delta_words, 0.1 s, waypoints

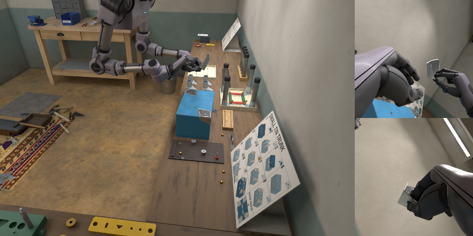R 118 482 1225, 94 21 -25, 32 -82 48, 0, tips 15 41 123, 21 51 125, 5 51 124, -12 42 56, -28 40 51. L 96 545 1397, -21 -5 -98, -88 44 17, 16, tips 15 -31 124, 22 -63 125, 5 -63 125, -11 -40 66, -27 -38 60. Base. Camera 1623, 0 55 84, 100 0 0

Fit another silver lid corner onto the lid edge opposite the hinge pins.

R right 1 up 1 tipaway 0t504528486i499484492m500488493r500499501l500501499 L right 1 close 1t500500500i500501499m500500500r500500501l500500500 B476495492
